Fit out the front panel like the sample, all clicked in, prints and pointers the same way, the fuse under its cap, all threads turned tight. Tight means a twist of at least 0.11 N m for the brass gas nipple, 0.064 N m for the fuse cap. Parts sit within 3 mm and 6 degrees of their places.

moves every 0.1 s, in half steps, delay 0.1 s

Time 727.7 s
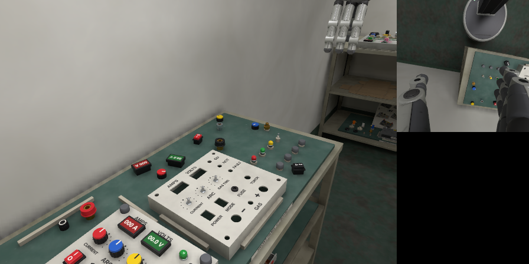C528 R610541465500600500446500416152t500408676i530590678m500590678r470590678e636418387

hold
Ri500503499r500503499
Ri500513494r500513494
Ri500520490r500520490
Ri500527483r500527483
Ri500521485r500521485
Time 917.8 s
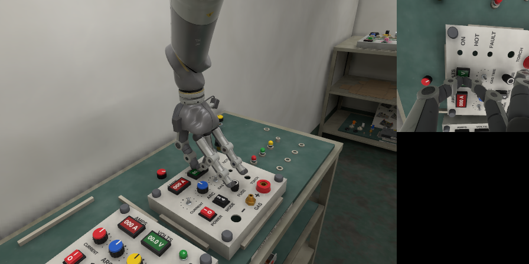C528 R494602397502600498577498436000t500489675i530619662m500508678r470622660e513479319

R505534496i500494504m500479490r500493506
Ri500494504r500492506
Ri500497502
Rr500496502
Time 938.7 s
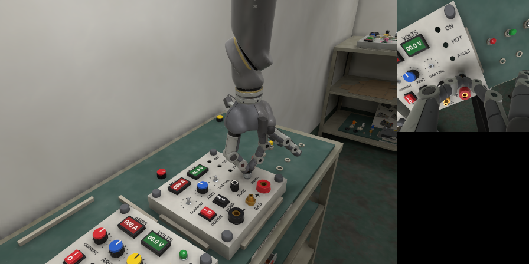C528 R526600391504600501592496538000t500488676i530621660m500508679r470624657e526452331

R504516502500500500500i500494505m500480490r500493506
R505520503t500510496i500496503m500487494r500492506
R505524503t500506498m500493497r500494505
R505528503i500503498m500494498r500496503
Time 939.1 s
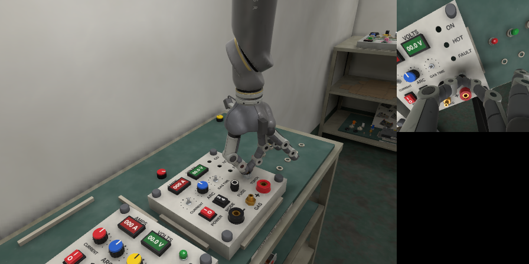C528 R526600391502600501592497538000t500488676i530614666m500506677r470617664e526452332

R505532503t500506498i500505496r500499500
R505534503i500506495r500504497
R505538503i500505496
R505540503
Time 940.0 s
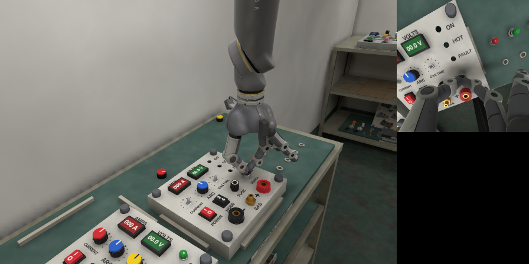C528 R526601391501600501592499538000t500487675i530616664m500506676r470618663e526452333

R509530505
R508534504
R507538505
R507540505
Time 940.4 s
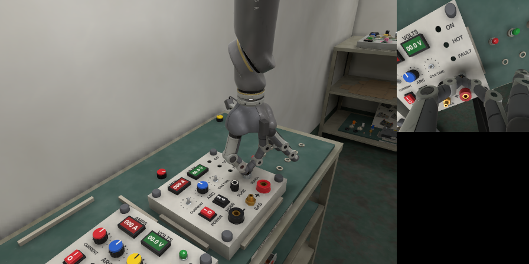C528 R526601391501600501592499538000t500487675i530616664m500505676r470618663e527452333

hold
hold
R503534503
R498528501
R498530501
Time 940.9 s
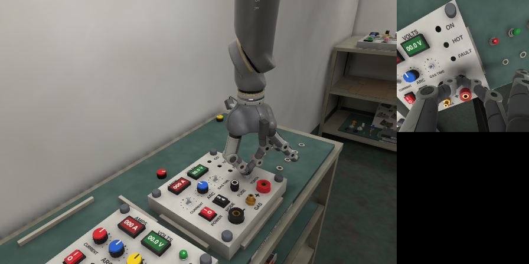C528 R526601391501600501592499538000t500487675i530616664m500505676r470618663e527452333

R498534501
R500538500
R501540502
hold
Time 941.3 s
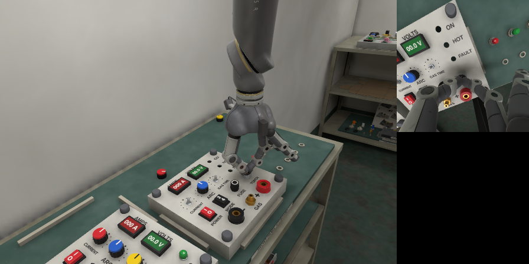C528 R526601391502600501592498538000t500488675i530616664m500506676r470618663e526452332

hold
R501532504
R504528507
R504530507
R504534507
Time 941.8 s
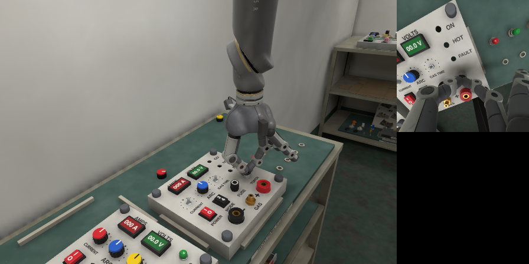C528 R526601391502600501592498538000t500488675i530616664m500506676r470618663e526452333

R504536507
R504540507
hold
hold
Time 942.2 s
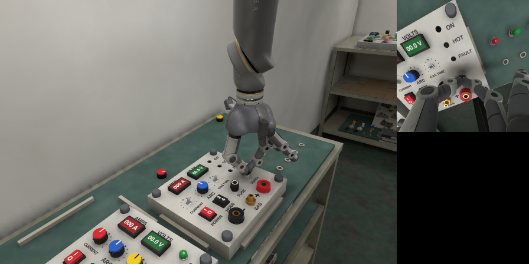C528 R526601391501600501592498538000t500487675i530616664m500506675r470618663e526452333

R505532503
R507528499
R506530498
R507534499
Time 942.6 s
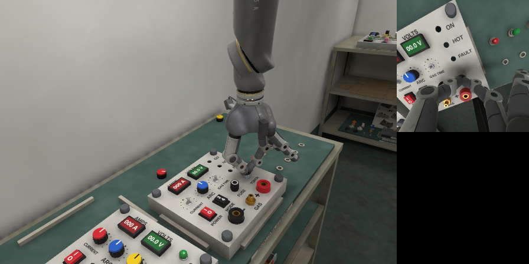C528 R526601391502600501592498538000t500487675i530616664m500506676r470618663e527452333

R504536499
R504540499
hold
hold
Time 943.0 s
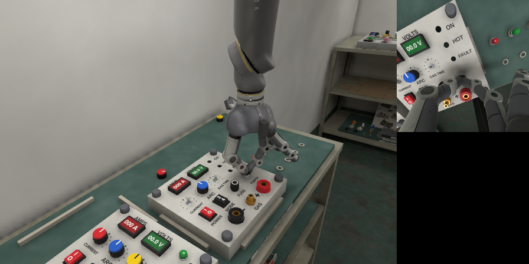C528 R526602391502600502592498538000t500487675i530616664m500506676r470618663e526452333

R497502503500500500500m500492499
Rt500507498m500491498r500499500
Rt500508497i500501499m500489496
Rt500509497m500489496r500499501
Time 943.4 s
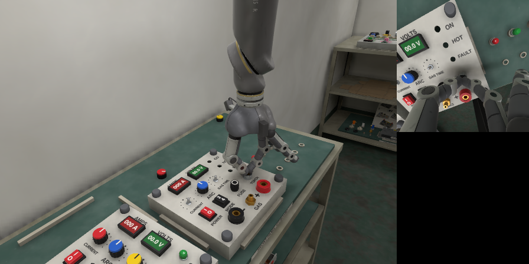C528 R526602391502600501592498538000t500488676i530616664m500506677r470616664e527452333

Rt500510496i500500499m500488495
Ri500501499m500487494r500502498
R500500500i500499500m500487495r500499501
R500492500500500497500t500505498i500499501m500495498r500494504
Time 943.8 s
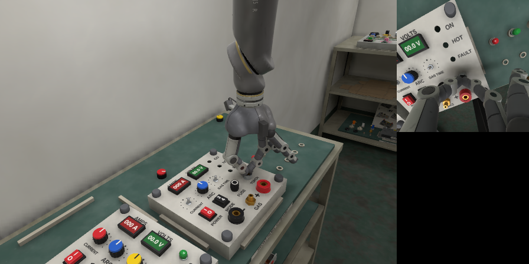C528 R526602391502600501592498538000t500488676i530612668m500506677r470615665e526452333

R505488509500492497500t500501499i500503498m500499499r500497502
R511488522500480497500t500493499m500508500r500505496
R521494547500462500500t500487500i500511491m500515501r500511491
R532500570500442500500t500488500i500508494m500515501r500512491
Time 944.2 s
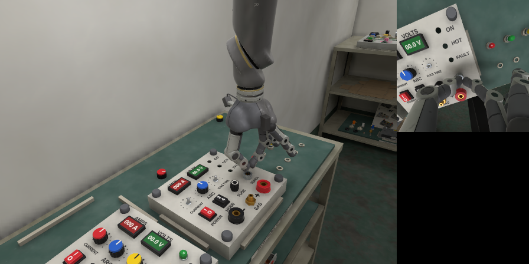C528 R528599396503600502585496553007t500483675i530614666m500513678r470617664e528450337

R539508584500430500500r500508493
R543514589500424500500i500505496m500504500
R544518593502420499500i500506495
R546520592502420499500i500505495
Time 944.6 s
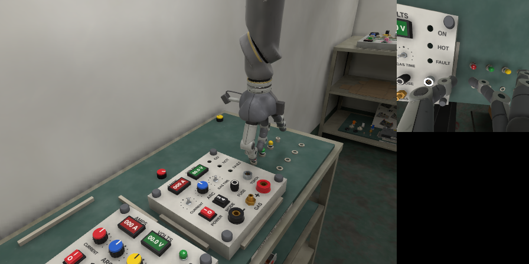C528 R536601413502600504550496587024t500475676i530620661m500523678r470624657e533449354

R540520579500432500500
R530520561501448502500t500501500i500503497m500499500
R518516537503466500500i500503497
R507510518503484500500i500503497
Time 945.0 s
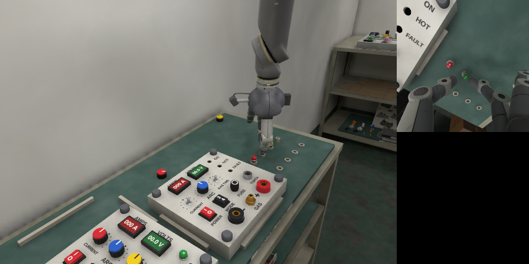C528 R544606429500600505504495600024t500475676i530621660m500523678r470625657e543451374

R501504504500496500500i500503497
Ri500503497
Ri500503497
hold
R500502500i500503497
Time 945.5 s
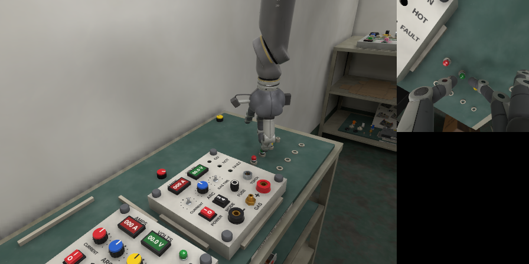C528 R544607430500600505500495600023t500476676i530618663m500522678r470625657e545452377

R500512500i500503497
R502524499500502500500t500502500i500507494m500498500
R500528500i500507494m500496499r500499501
R501524502t500501500i500507494m500498500r500500501
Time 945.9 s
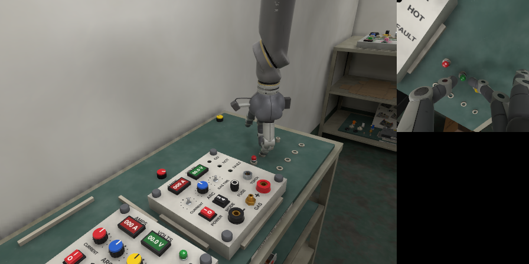C528 R544611430500600505501495600020t500477676i530620661m500520678r470625657e544455379

R500516500t500504500i500504496m500495500
R500506500501498502500
Rt500504500m500495500
Rt500504500m500495500r500501499
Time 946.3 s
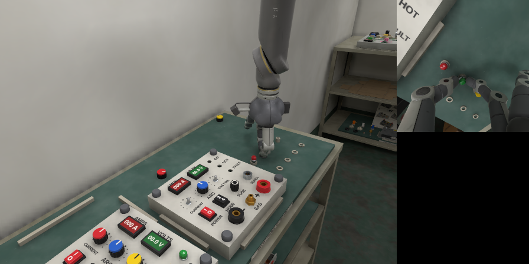C528 R544613430500600505500495600014t500480676i530621660m500517678r470624658e544456381

Rt500501500m500498499
Rt500503499i500503498m500493497r500499500
Rt500506497i500499501m500489495r500495504
R500492500t500507497i500494505m500489495r500492506
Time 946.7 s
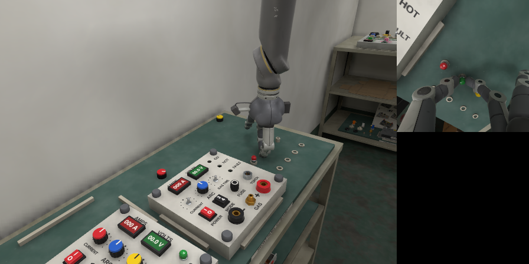C528 R545613430500600505500495600011t500480676i530621660m500515678r470621661e545456381

R499480498t500508497i500492507m500489495r500493505
R489460493500496500500i500491507m500489496r500496503
R473444486500490500500i500493505r500499501
R443448475499480498500i500495504e477472438
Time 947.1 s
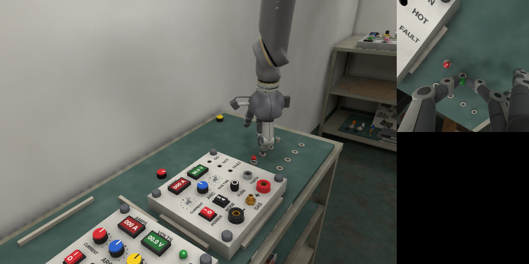C528 R543606429499600506498494600010t500481675i530612667m500514678r470608671e545453378

R415462461499470498500e466484435
R395480452500464500500
R387494449500460500500r500499500
R391502448500462500500
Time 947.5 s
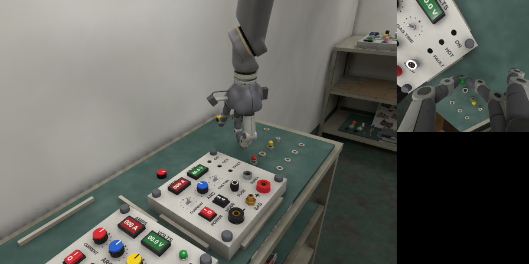C528 R523599420498600505475495597010t500481675i530607671m500515678r470609670e540448365

R398504453500464500500
R422508463500472500500r500495503
R452510477500484500500r500493504
R477510491500492500500
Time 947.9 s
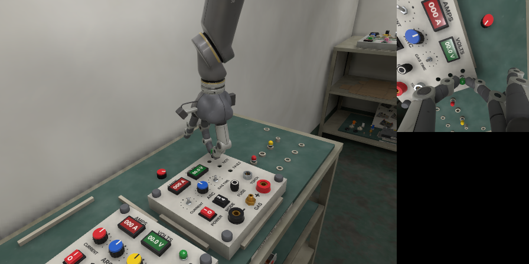C528 R503601411498600505451495587010t500481675i530606672m500515678r470604672e532452356

R493508498
R500504500500500503500r500497501
hold
Rr500497501
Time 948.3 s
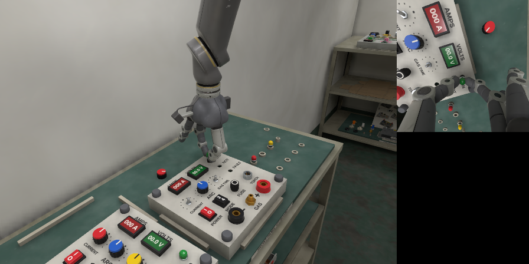C528 R502602410497600505450495587010t500481675i530606672m500515678r470599674e531453356

Rr500496502
hold
R500502500
R501506502
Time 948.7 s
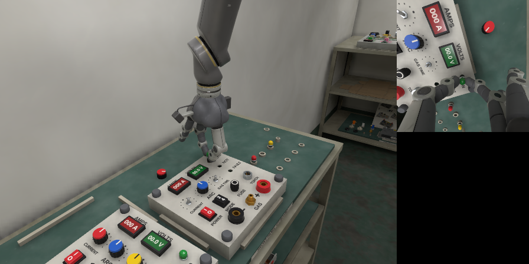C528 R502602410497600505450495587010t500481675i530606672m500515678r470595676e532453357

R500510500
R500512500
R500510500
hold
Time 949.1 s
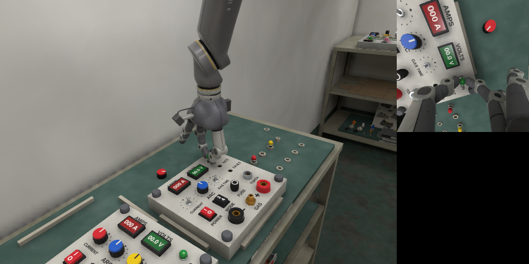C528 R502604410497600505450495587010t500481675i530606672m500515678r470595677e531454357

hold
hold
Rt500504499i500501499m500493498
Rt500501500i500501500m500499500
R500500500500498500500t500499500i500501500m500501500
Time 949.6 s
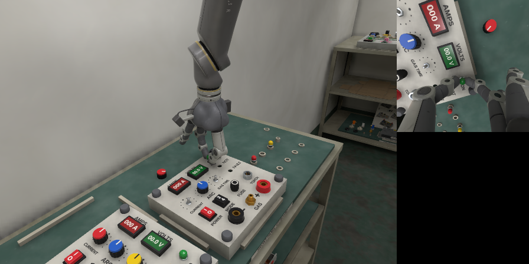C528 R502604410497600505450495587010t500481675i530605672m500515678r470595677e531454358

Rt500497500m500502500
Rt500496500m500503500
hold
hold
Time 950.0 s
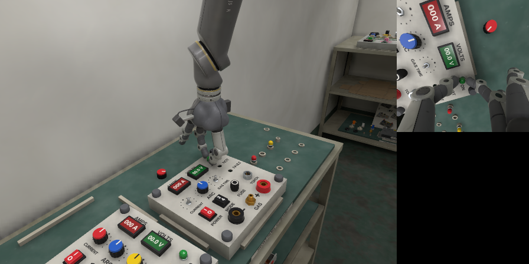C528 R502604410497600505450495586016t500479675i530605672m500518678r470595677e531454358

Rt500498500m500501499
R501498502t500498500m500500499
R501486502499500498500
R500474503497500497500t500503500i500518486m500497500r500530480
R498480501i500520485m500496500
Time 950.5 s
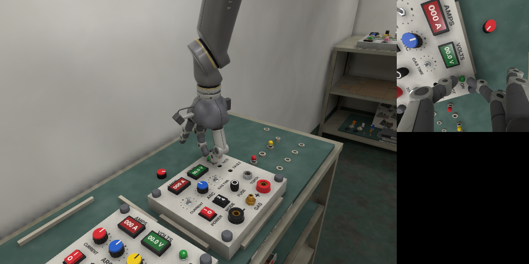C528 R502602411498600504450496586019t500476675i530606672m500519678r470596676e531454357

R500490500t500504500
R500496500t500504500m500496500
Rt500504500m500496500
Rt500504500
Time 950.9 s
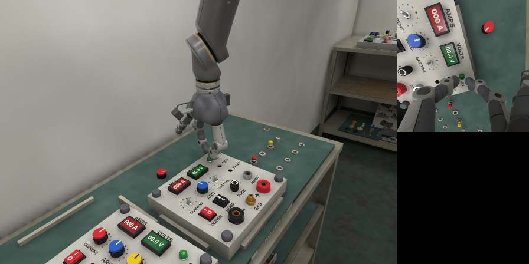C528 R502600411498600503450496586008t500482675i530624657m500513678r470624657e532452356

R500502500t500504500m500496500
Rt500504500m500496500
R500504500t500504500m500496500
R500510500t500504500m500496500
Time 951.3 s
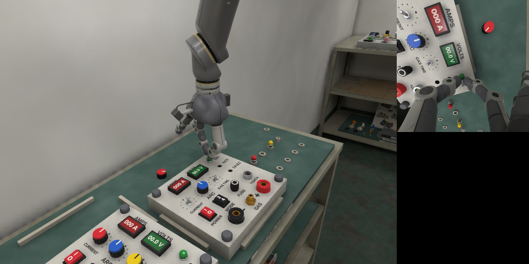C528 R502600411499600503450496586001t500485675i530625657m500510678r470625657e532452356

R500518500t500504500
R500522500t500504500m500498500
R502526499t500501500i500499501m500497499r500499501
R502530499t500503499i500495504m500493497r500495504
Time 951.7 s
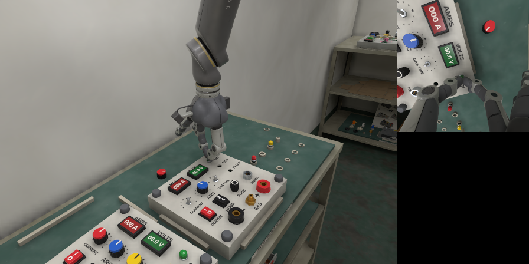C528 R502603411498600504450496586000t500488675i530625657m500508678r470625657e531454357

R500534500i500493506r500493506
R500534500i500492506r500492506
R500532500499500498500i500492506r500493506
Ri500492506r500493505
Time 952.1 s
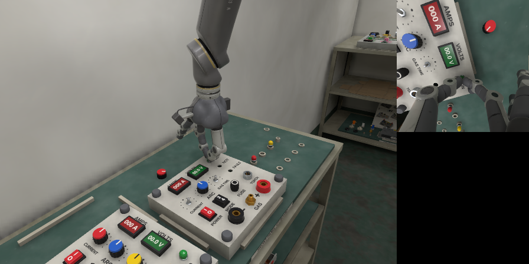C528 R502603411498600504450496586000t500488674i530616664m500508677r470616664e531454358

Ri500493505r500493505
Rt500503500i500497502m500494499r500497502
R500522500t500501500i500502499m500498500r500502499
R500510500t500499500i500504497m500501500r500504497
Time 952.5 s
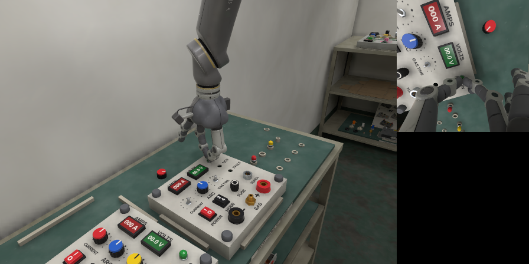C528 R502603411498600504450496586000t500488674i530610668m500508677r470611668e531455358

R501490502t500498500m500502500
R502472506500496500500t500497500m500504500e508484491
R505470527500480500500t500495500i500502499m500506500r500502499e513486510
R510480552500460500500t500486501i500506496m500515501r500506496e521496540
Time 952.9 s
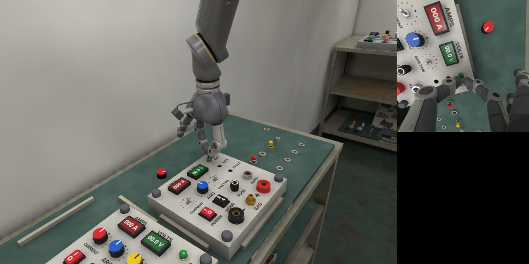C528 R502598413498600503444496583004t500484675i530614665m500512677r470615665e533452358

R515494587502436499500t500487501i500508494m500515501r500507494
R519500612502416499500t500490501i500507494r500506495
R522500625502406499500r500505496
R523500627501406502500t500497500i500503497
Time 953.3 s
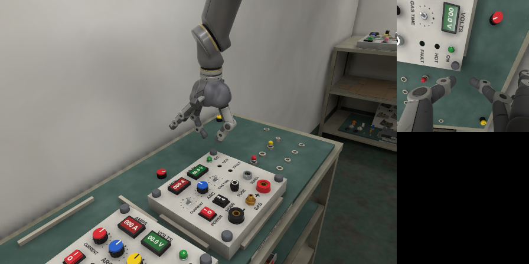C528 R505598432498600503411497545030t500472676i530622659m500526678r470622659e538454370

R520506624501406502500m500501500r500501499
R521510621503408503500
R520516617503412503500e550564581
R519520612503416503500r500503498
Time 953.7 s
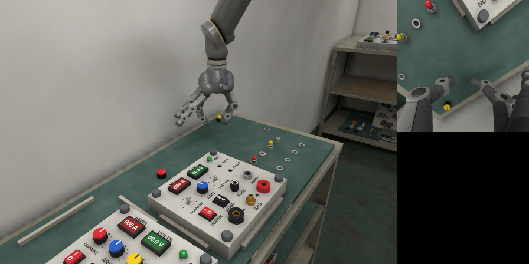C528 R510600463495600501405496468033t500470676i530624657m500527678r470622659e553468397

R515522599503424503500
R514518588503434503500r500502498e547578560
R511516579503440503500r500501499
R514514572503448503500
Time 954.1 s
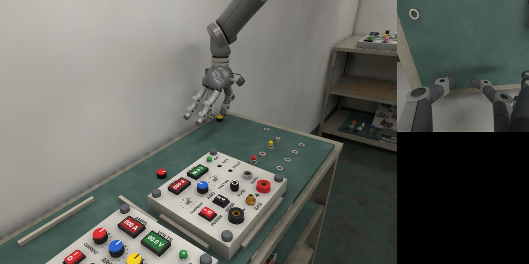C528 R513603481494600499431495428033t500470676i530624657m500527678r470625657e560481408

R508514556501460502500
R503512544501468502500
R504512539501470502500
R504512533501476502500
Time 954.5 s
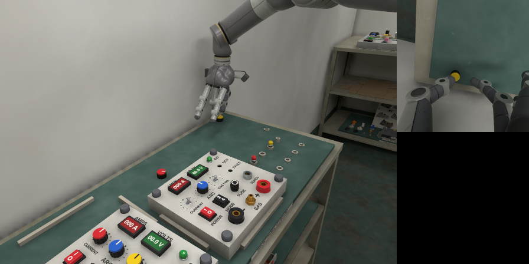C528 R515606492494600497456494410033t500470676i530624657m500527678r470625657e564500413

R502512522501486502500
R501508510503494500500
hold
hold
